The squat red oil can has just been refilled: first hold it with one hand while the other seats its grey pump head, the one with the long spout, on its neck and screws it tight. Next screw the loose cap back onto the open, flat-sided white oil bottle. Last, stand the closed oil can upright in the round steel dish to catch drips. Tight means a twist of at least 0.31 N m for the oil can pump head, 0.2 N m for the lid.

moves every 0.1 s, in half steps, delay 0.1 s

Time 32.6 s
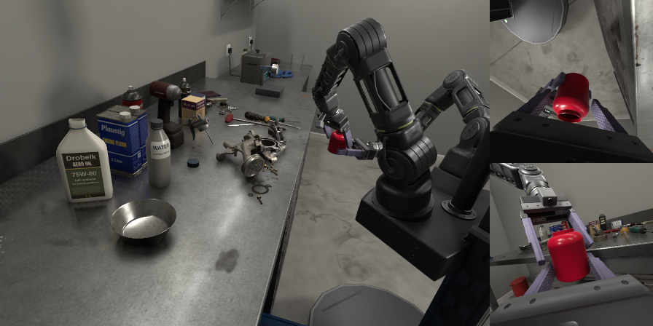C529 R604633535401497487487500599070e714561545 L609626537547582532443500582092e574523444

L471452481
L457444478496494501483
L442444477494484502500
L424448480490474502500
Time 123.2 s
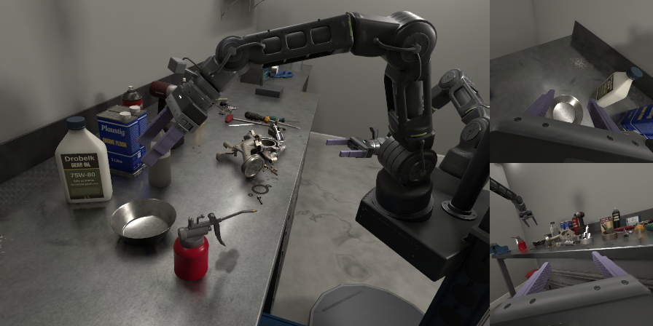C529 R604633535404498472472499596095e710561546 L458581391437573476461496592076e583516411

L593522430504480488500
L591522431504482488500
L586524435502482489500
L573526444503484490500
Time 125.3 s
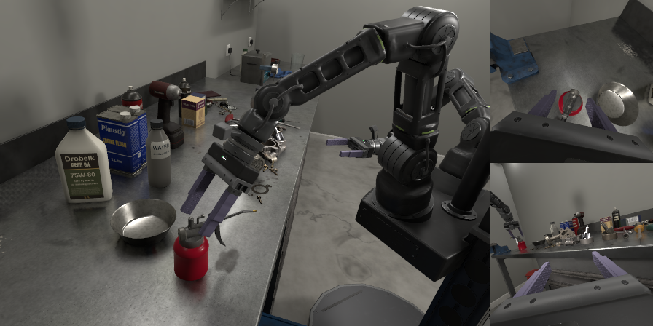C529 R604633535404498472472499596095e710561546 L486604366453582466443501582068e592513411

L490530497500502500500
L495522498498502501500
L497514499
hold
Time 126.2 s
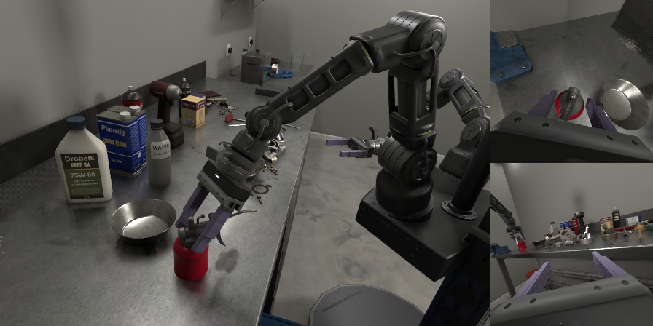C529 R604633535404498472472499596095e710561546 L484612366452581467444501583068e587515410

hold
L502498499500500500460
L502498499500500500460
L502498499501500502490
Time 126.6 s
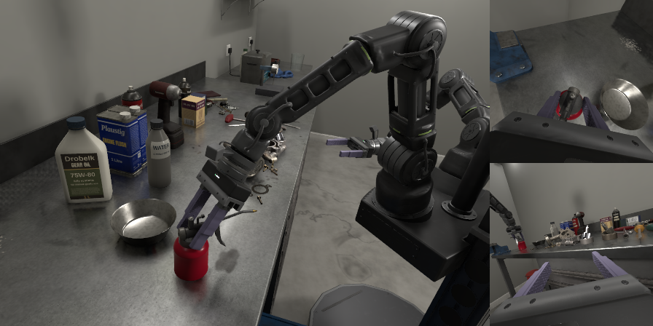C529 R604633535404498472472499596095e710561546 L483612366452581467444501583050e587515410

L502498499501500502490
L502498499500500500490
hold
hold
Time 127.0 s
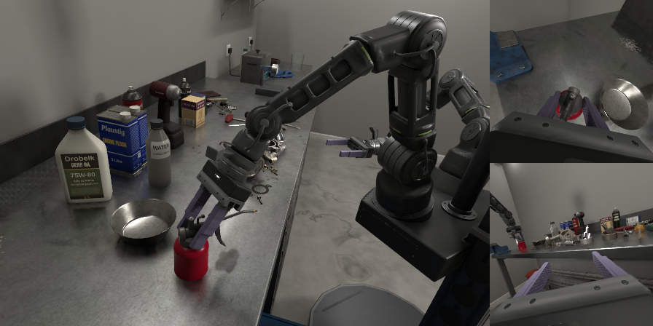C529 R604633535404498472472499596095e710561546 L483612366452581467444501583050e587515410

hold
hold
L502490499
L502480499
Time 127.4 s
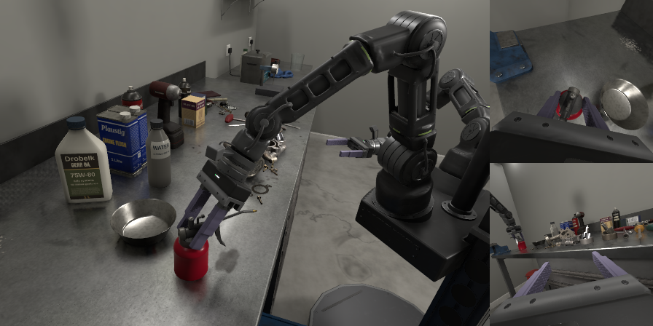C529 R604633535404498472472499596095e710561546 L484612366452581467444501583050e587515410

L498460501501502502500
L492444507500504500500
L478430521500508500500
L462426534501514502500
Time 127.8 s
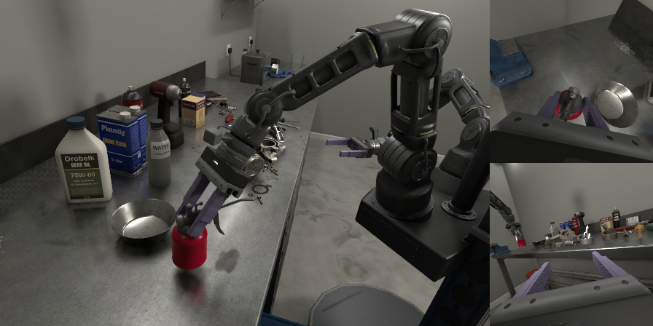C529 R604633535404498472472499596095e710561546 L482603368451582468446501584050e589514410

L440442551501522502500
L424464565500528500500
L417488573498532501500
L417508573499532503500
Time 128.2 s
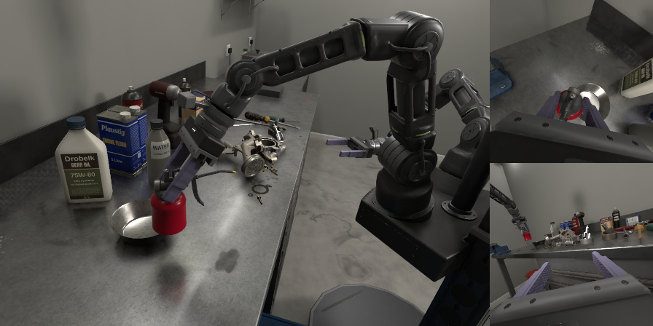C529 R604633535404498472472499596095e710561546 L467593380447582478462500593050e586516410

L430530563501526502500
L448546548501520502500
L468556529501514502500e464524490
L488556513e474518488
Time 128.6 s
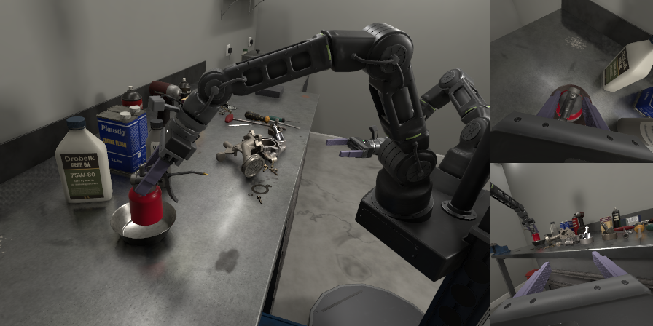C529 R604633535404498472472499596095e710561546 L453602393443582488480500598050e573522410

L499546503500502500500
L503530501
L504514499
L506506498
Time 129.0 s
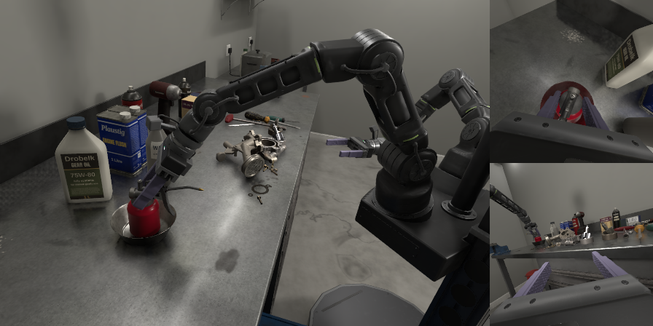C529 R604633535404498472472499596095e710561546 L451611394443582489482500598050e569525408

hold
L504500499
L504500499500500500500
hold
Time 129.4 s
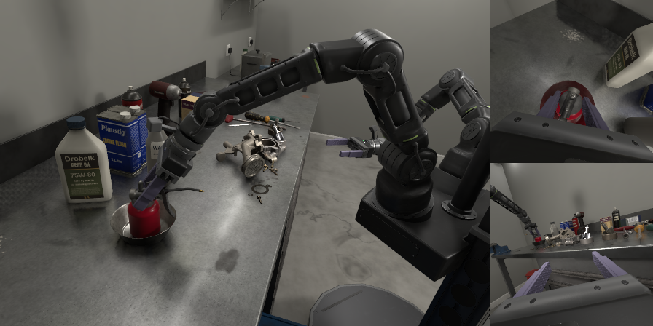C529 R604633535404498472472499596095e710561546 L451611394443581489482500598050e569525408

hold
L502496499
hold
hold
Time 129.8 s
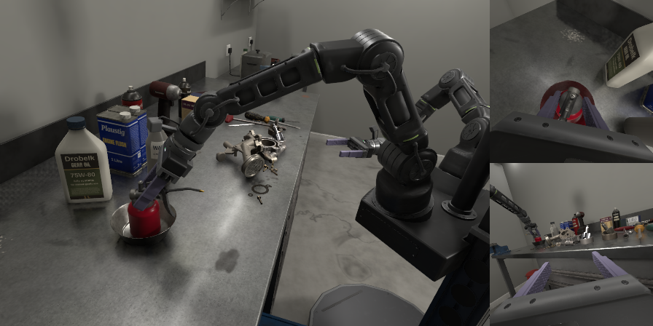C529 R604633535404498472472499596095e710561546 L451611394443581489482501598050e569525408

hold
L502498499501500502518
hold
L502498499500500500500
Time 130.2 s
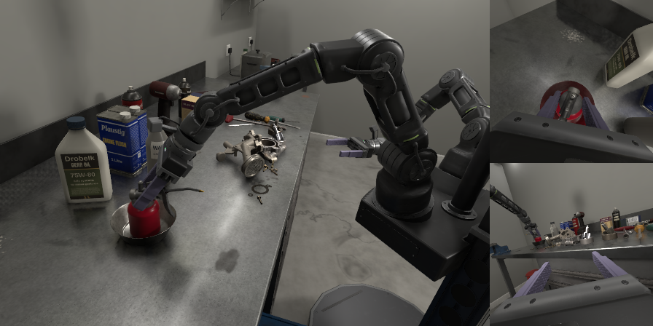C529 R604633535404498472472499596095e710561546 L451611394442581489482500598050e569525408

hold
L504498499
hold
hold
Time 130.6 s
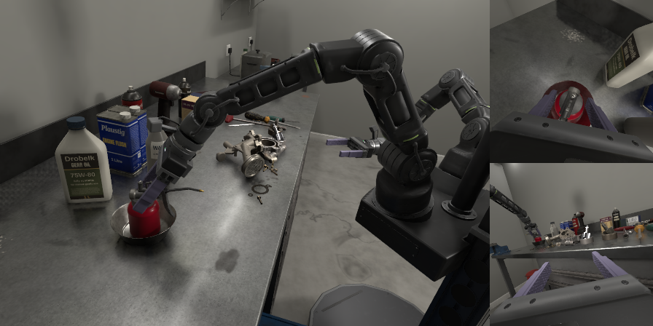C529 R604633535404498472472499596095e710561546 L451611394443581489482500598068e569525408

hold
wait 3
L504488499
L506474498
L506456500
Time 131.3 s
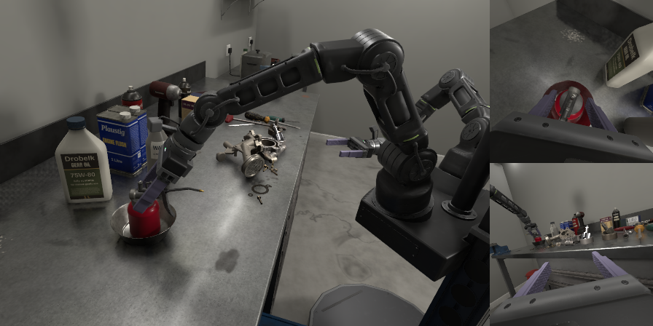C529 R604633535404498472472499596095e710561546 L451611394443581489482500598068e569525408

L506440500
L507426502
L511418502
L515412501
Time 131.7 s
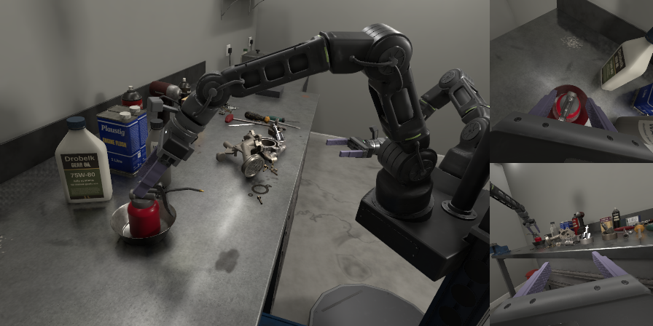C529 R604633535404498472472499596095e710561546 L452599394443581489482501598068e573522409

L517408500
L516416502
L516428502
L513444501
